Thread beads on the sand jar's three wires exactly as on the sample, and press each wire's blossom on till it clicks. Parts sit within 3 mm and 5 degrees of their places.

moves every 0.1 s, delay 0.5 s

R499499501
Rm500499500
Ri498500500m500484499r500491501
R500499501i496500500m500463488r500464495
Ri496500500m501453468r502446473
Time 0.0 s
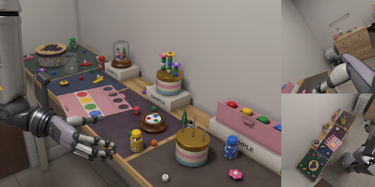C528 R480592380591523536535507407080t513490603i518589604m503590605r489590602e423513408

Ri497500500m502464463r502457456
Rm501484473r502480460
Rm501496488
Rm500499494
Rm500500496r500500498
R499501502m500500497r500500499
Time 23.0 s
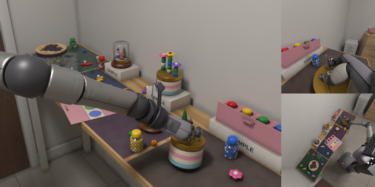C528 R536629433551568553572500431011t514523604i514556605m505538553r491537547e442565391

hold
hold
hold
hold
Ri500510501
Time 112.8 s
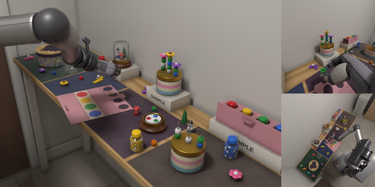C528 R473622521531566569591500459004t513527604i513550605m505538553r492536547e441552439

R525493447499527500500i501494498e494502483
R526492446499527500500
R527491445500527500500
R528491444500527499500
R528489443500527499500
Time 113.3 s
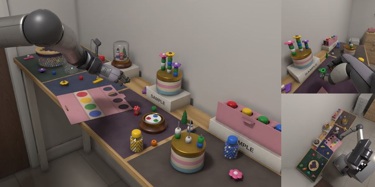C528 R485619498554566552569501427005t513526605i513551606m505538553r492536547e437552429

R529488442500526500500
R530487440499526500500
R531486438499526500500
R531485437500526500500
R532484437500525500500
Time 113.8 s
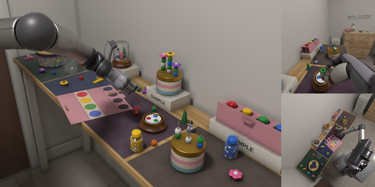C528 R496617478568566532542501409005t513526605i513551605m505538554r492536548e436552425

R532484440500523500500
R530487446500519499500e503505503
R527490454500515499500e505508505
R524495464499510500500t500508498i501493498m500499501r500499501
R521499474499506500500t500507498
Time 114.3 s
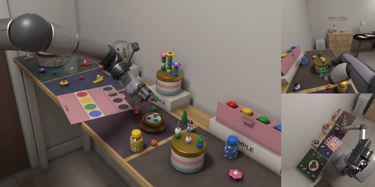C528 R509612454575566506508500400005t513526605i513551605m505538554r492536548e434552422

R517502485
R512503492
R507502497
hold
hold
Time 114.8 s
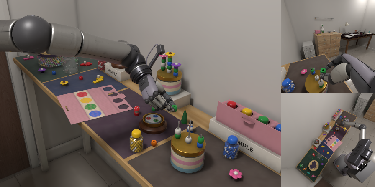C528 R521608433574566488483500401005t513526605i513551605m505538554r492536548e435553423

R499499501
hold
hold
hold
hold
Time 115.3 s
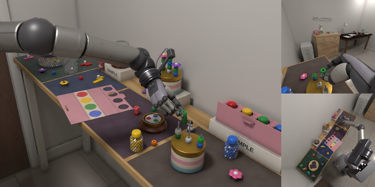C528 R526609429574566485481500402005t513526605i513551605m505537555r492535549e437555425

hold
hold
R498498501
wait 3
R505500500
R511502498
R514503498
R513503498
R508503499
R504504500
R501505500
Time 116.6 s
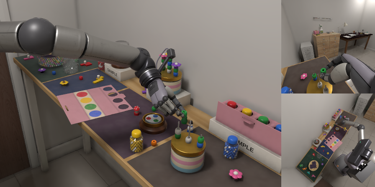C528 R527609429574566486481500402005t513526605i513551605m505537555r492535549e437555426

R500507500
R499512500
R499518501
R499524501
R499526501
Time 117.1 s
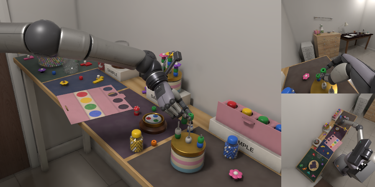C528 R531611428574566486481500402005t513526605i513551605m505537555r492535549e439557429

R499527500
R499525500
R499518500
R498511501t500505499i501495499
Rt500502500i500498500
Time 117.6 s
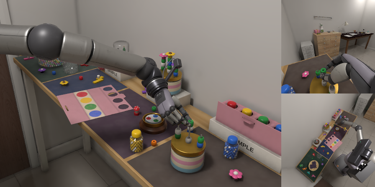C528 R531618428574566485481500402005t513526605i513551605m505537555r492535549e440561432

R498502501t500499500i500501500
Rt500498500i500502500
Rt500497500i500503500
R498498501t500496500i499504500
R497495501i499504500m500500502r500499503
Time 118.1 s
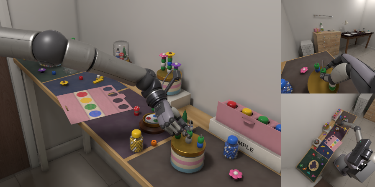C528 R531625428574566485481500402005t513526605i513551606m505537555r492535549e441565434

R495490501i500503499m500500503r500499504
R492484502m500500503r500499505
R490480502r500500504
R489478503m500500502
R490481502
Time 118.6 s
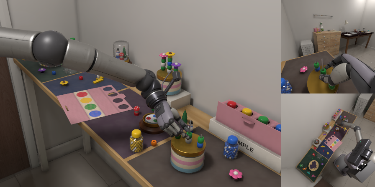C528 R531626428574566486481500402011t513522605i513555606m505537555r492535549e441565434

R492485502m500500502
Rm500500502
R497495501500501500500
Rm500500502
hold
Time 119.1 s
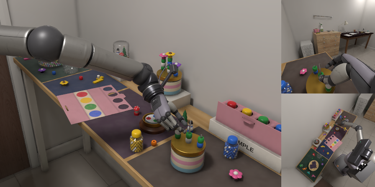C528 R528620428574566486481500402013t513521605i513558605m505537559r492534555e439561430

hold
R494499506500498500500
R488500513500496500500
R479501522500493500500
R471503531500491500500
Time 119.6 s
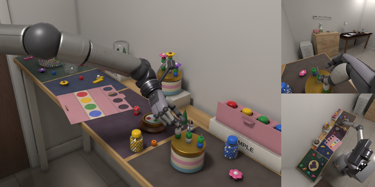C528 R527617429574566485480500402013t513521605i513558605m506537561r492534555e438559428

R462504540500487500500
R455505549500484500500e491494484
R451506553500481500500e492496486
R449506556500480500500e494496490
R448507557500478500500e496498493
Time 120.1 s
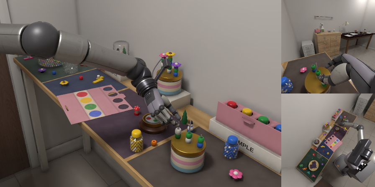C528 R523618433574566488485500401013t513521605i513558605m506537562r492534555e438558427

R447507557500477500500
R447507557501476500500
R448507557501475501500
R448507557500474501500
R449507557500473501500
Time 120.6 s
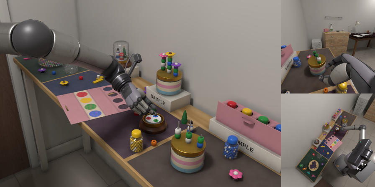C528 R506620452575566505507499400013t513521605i513558605m506537562r492534555e435555421

R449506556500473500500
R450506556500473500500
R451507555500473500500e511504524
R451507555500473501500
R452507555500473501500
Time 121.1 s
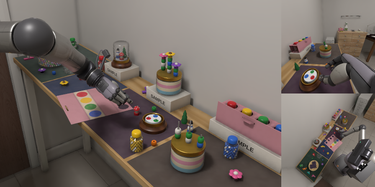C528 R485623474569566529539500408013t513521605i513558605m506537562r492534555e435555422

R452507554500473501500
R452507555500473500500
R452507555500473500500
R452507556500473500500
R452507556499473500500e506509542
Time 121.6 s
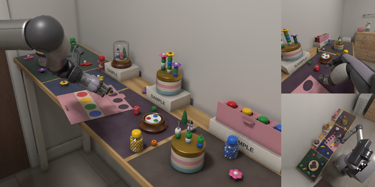C528 R466626496554567551569500428013t513521605i513558605m506537562r492534555e439555431

R451507557499473500500
R450506558500473500500
R450507558500474501500
R449507559500474501500
R450507558500475500500
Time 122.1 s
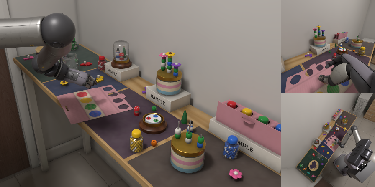C528 R446629517532567567590500456013t513521605i513558605m506537562r492534555e443557447

R449507559500475500500
R449507559500476500500
R450507559500477500500
R451508558500479500500
R453510557500481500500
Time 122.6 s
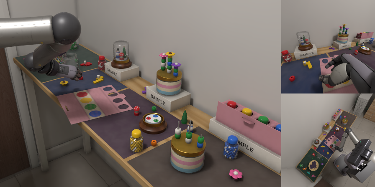C528 R424632541505568573600500493013t513521605i513558605m506537562r492534555e442562469

R458512552500483500500
R464514545500486500500e480517532
R473515535500490500500
R481516526
R489515518e490518511
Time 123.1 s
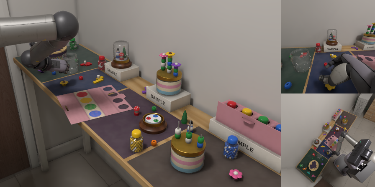C528 R406635561485568572598500521013t513521605i513558605m506537562r492534555e437564484

R494512512e494518505
hold
hold
R499501501
hold
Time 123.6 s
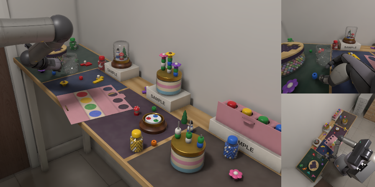C528 R393641577474568569593500536013t513521605i513558605m506537562r492534555e428572497

hold
hold
hold
hold
hold
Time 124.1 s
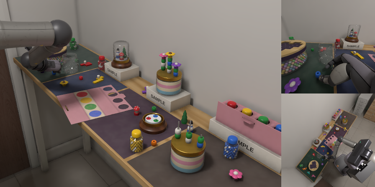C528 R393643579474568569593500536013t513521605i513558605m506537562r492534555e428575497

R500500499
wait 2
R499504503e499506500
R497508507e497512501
R495512511e495522500
R494514513e493526500
R495513512e493528498
R496510510e494522498
R497506507e496515498
R499504504t500506499i500497500
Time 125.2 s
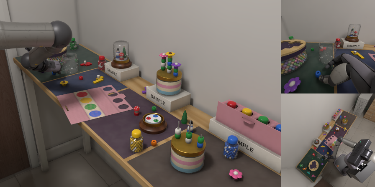C528 R392645579474568569593500536013t513521605i513558605m506537562r492534555e427576498

R499503501
R499503500t500506500i500497501
R500502500t500504500i500496500
Rt500503500i500495500
Rt500501500i500497500
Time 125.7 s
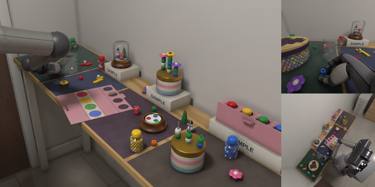C528 R391649584474568569593500536013t513521605i513558605m506537562r492534555e425585497

Rt500505498i501494498
Rt501511496i502489496m500500498r500500498
Rt501515495i502486495m500500497
Rr500500498
Rm500500497r500500498
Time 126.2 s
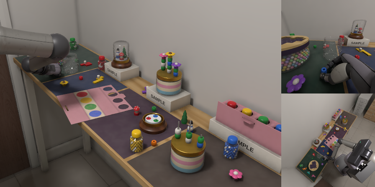C528 R390650584474568569593500536005t513527605i513554606m506537562r492534555e425587497

R499499499r500500498
R501495495m500500497r500500498
R504489489
R510482480500501500500m500500497r500500498
R515477471500504500500
R525476461500508500500
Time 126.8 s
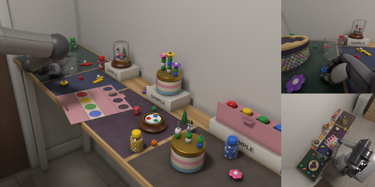C528 R391650584474568569593500536004t513528604i513552605m506537559r492534553e425587497

R533477452500512500500m500501498r500501498
R540480446500515500500
R543482443500516500500e524485452
R545483442500518500500e521486450
R545484442500519500500r500501499e517488449
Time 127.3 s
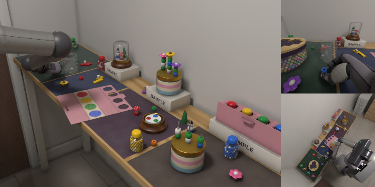C528 R393646579475568569594500535004t513528604i513552605m506537555r492534550e429583494

R545484442500521500500e514487449
R545485442500521500500e511486447
R545486442500522500500e507487448
R545486442500523500500e504487447
R545486443500524500500e501487447
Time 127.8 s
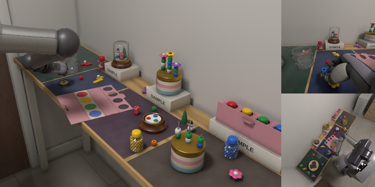C528 R409638559487568572599500517004t513528604i513552605m506538553r492535548e439576478

R545486443499524500500e497487449
R545486443499524500500e494487447
R544486443499524500500
R545485443500525499500
R545485443500525499500
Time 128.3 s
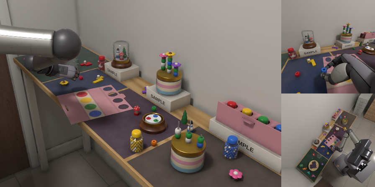C528 R428632537508568573599500489004t513528604i513552605m506538553r492536547e443571457

R545485444500525499500
R545486444500525500500
R545486444500526500500
R545486444500526500500
R546486444500525500500e480496468
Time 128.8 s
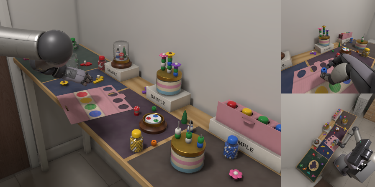C528 R446627515530568566591500458004t513528604i513552605m506538553r492536547e441566437

R546485444500525500500e481497472
R546485444500524500500e482499476
R546485444499524500500
R546486444499523500500
R546485444499523500500
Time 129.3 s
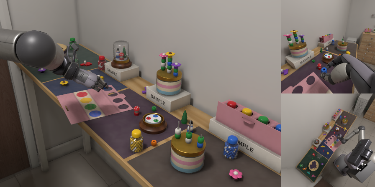C528 R465622493551568553572500430004t513528604i513552605m506538553r492536547e435561420

R546485444500522499500
R546485444500522499500
R546485444500521499500
R546485444500520500500
R546485445500518500500
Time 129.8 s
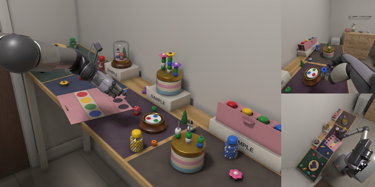C528 R485616471565568534546500411004t513528604i513552605m506538553r492536547e428560411

R544486447500517500500
R541488453500515500500
R536490460500512499500e509501511
R531496471499508499500e511504513
R526501482
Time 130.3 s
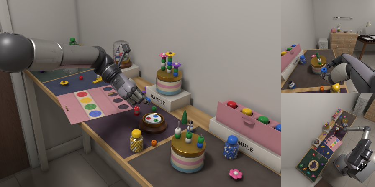C528 R504611448572568514519500402004t513528604i513552605m506538553r492536547e427559409

R520504491
R514505496500501500500
R508503499
hold
hold
